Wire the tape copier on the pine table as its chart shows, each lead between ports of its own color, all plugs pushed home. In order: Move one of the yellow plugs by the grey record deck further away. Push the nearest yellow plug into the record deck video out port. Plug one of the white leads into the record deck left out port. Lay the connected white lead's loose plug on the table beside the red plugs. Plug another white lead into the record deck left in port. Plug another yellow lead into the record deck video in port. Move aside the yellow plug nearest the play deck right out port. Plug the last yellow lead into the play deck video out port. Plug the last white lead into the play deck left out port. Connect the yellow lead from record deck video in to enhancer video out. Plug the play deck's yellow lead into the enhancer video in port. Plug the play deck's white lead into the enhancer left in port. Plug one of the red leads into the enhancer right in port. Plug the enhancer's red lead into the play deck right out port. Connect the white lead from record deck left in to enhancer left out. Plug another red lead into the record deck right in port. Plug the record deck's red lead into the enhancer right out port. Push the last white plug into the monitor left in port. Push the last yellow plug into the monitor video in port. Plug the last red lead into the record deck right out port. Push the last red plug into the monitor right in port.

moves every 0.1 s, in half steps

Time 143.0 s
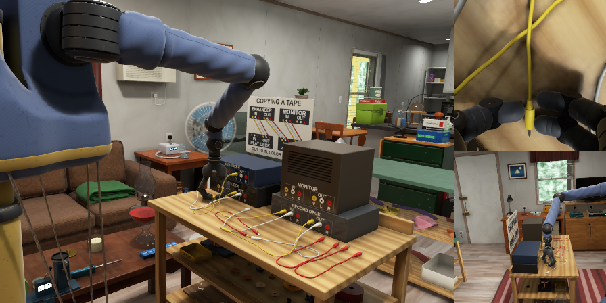C510 R488627650500600500400500502010t500483659i515515660m485515660e521483564

Rt500503500i500495500m500495500
Rt500504500i500495500m500495500
Rt500499500i500495500m500501500
Ri500494499m500501500
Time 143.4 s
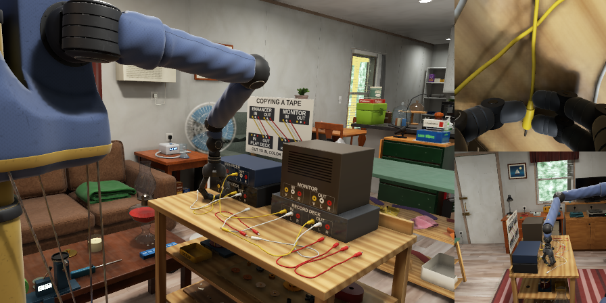C510 R488627650500600500400500502006t500483659i515511661m485513660e521483564

Rt500502498i500498498m500498499
Rt500505498i500498498m500496499
Rt500505498
hold
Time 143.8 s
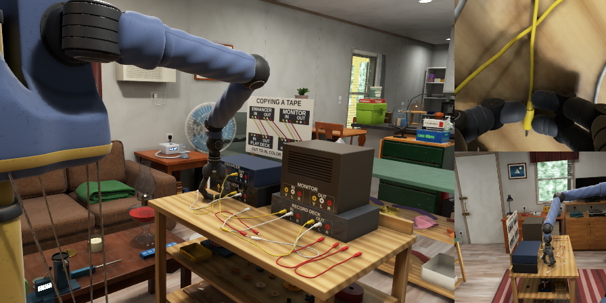C510 R488627650500600500400500502005t500484659i515510660m485512660e521483564

R496498499t500505498i500497498m500496498
R497486501t500507496i500495497m500494497
R497470501t500508495i500494496m500493496
R497448501m500492496
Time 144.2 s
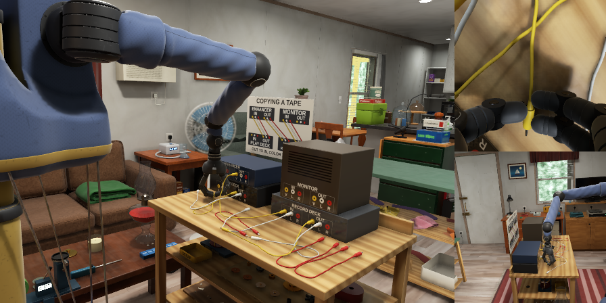C510 R488622650500600500400500502003t500485658i515510660m485512660e522481563

R496430501500502500500t500508496e511452493
R494414505
R494404506500504500500
R495400509500506500500e506436494
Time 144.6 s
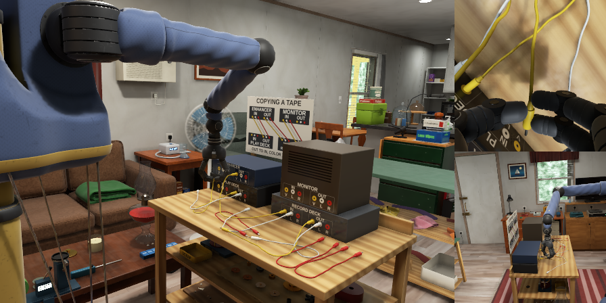C510 R487603651501600501400500505003t500485658i515510660m485512660e524470561

R495406511500510500500
R489424522500528500500
R483448535500548500500
R481474540500558500500
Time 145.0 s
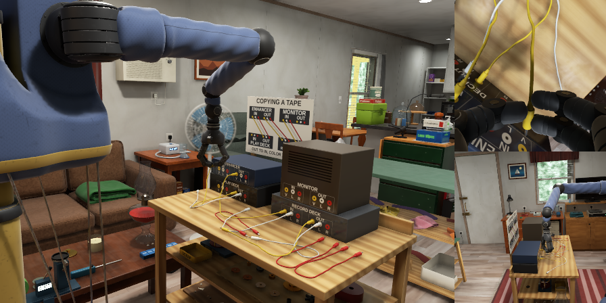C510 R485588657501600502405500530003t500485658i515510660m485512660e524462562

R483494541500562500500e477516528
R483504541503562499500e474520532
R483504543503560499500e466508536
R488520538500550500500e460502540
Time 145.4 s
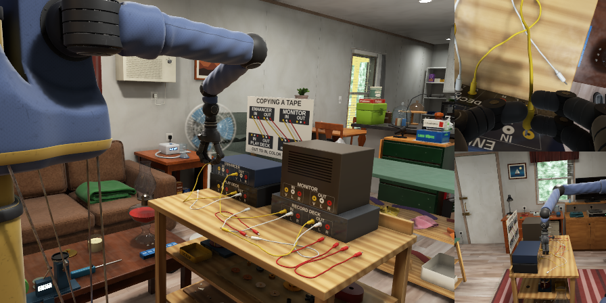C510 R482588666501600501427500569003t500485658i515510660m485512660e518465568

R496538534497536503500e461520538
R505542525494518506500e470532528
R510532516493506508500
R508514507496500505500
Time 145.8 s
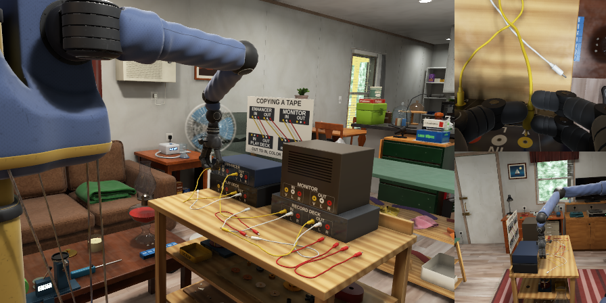C510 R483596671496600497436500577003t500486658i515510660m485512660e511470574

hold
hold
hold
hold
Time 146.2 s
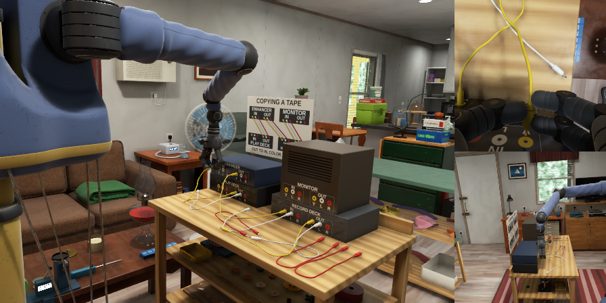C510 R484596670496600497436500577003t500485658i515510660m485512660e511471575

hold
hold
hold
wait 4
R498502499504498495500
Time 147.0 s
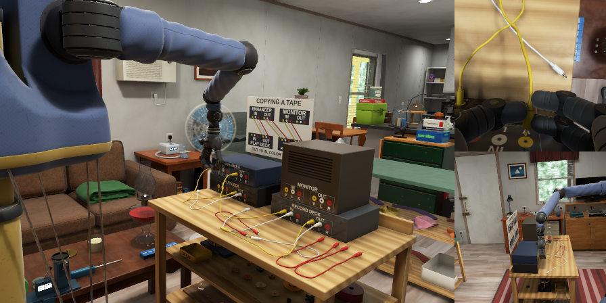C510 R484596671496600497436500577003t500486658i515510660m485512660e511471575

R498504499510496486500
R500502500512494487500
R503500503
R506500506
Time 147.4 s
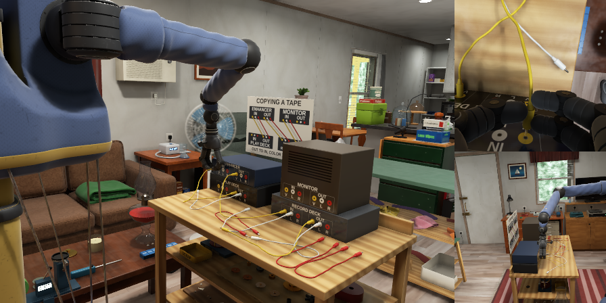C510 R484597671503600503434500575003t500486658i515510660m485512660e513469573

R505502506501500498500
R503500505
R503498503501500498500
R507498504
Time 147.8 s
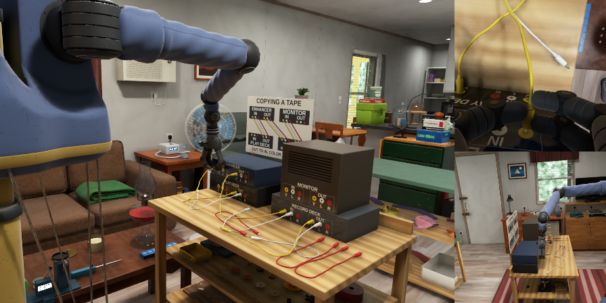C510 R486597672504600503433500575003t500486658i515510660m485511660e513469573

R506500506501500498500
Rt500506497i500495497m500494497
Rt500503499i500497499m500496499
hold
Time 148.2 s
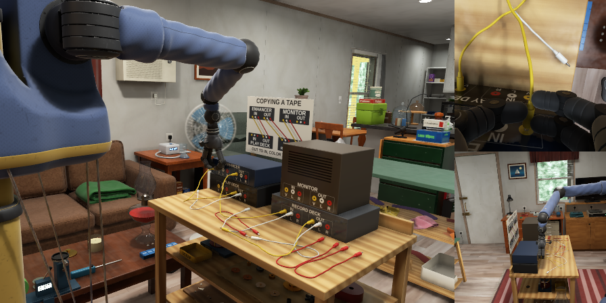C510 R487597673505600504433501575003t500485658i515511660m485511660e512469573

R502500501
hold
R498500499i500498498m500498498
R495500496t500500499i500502499m500501499
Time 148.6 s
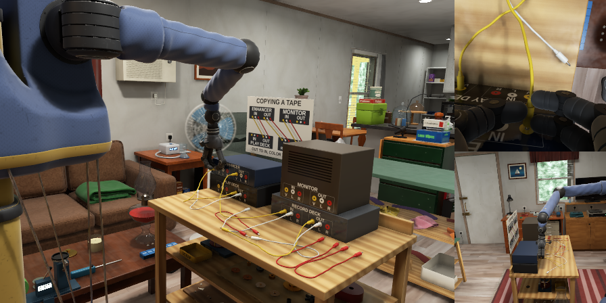C510 R487597673505600504433501575003t500485659i515510660m485511660e513469573

R493502496503502499500t500497500i500506500m500504500
R491506495503502497500t500496500i500506501m500505500
R491510495504502495500
R491510495506504494500i500502500
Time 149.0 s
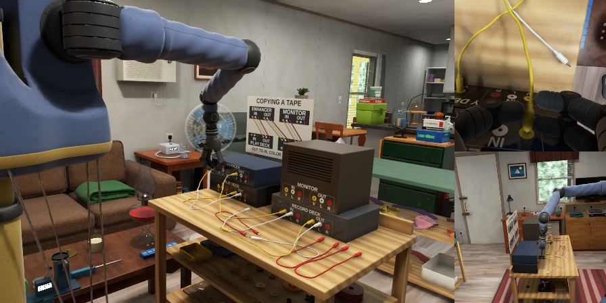C510 R486598672507600506434500575012t500482659i515516660m485516660e513470573

R493508496
hold
R498502499501500498500
Rt500505500i500496500m500495500
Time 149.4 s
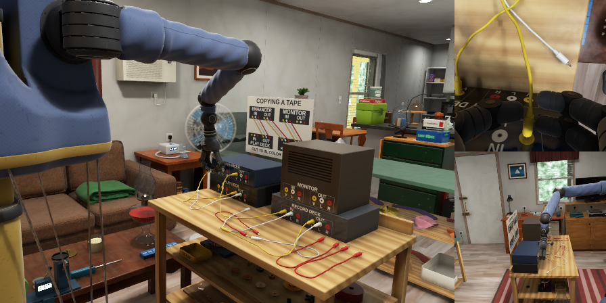C510 R485599672509599508435500576013t500481659i515516660m485517660e514470572

Rt500506500i500495500
R498500499i500495500m500495500
Rt500499500i500495500m500500499
Ri500495500
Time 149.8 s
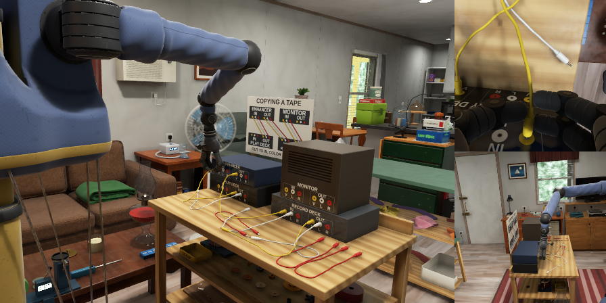C510 R485599672510599508435500576005t500485659i515512660m485514661e514470572

Ri500494499
Ri500494500
Ri500494499
Rt500503499i500498499m500498500
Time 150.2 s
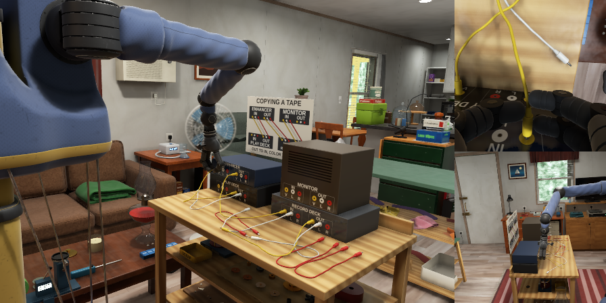C510 R485599672510599508435500576005t500483659i515507661m485514660e514470572

Rt500507496i500496496m500495498
Rt500511494i500493495m500492496
Rt500514492i500490494m500490495
R497500501t500512493i500491495m500491495
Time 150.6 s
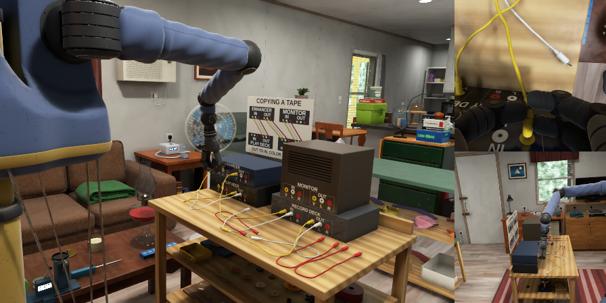C510 R486599672510599508435500576000t500486658i515505659m485513659e514470572

Rt500508496i500495497m500494497
R499500502i500495497m500493497
R505498506t500509495i500494496m500492496
R510496509t500511494i500492496m500491496
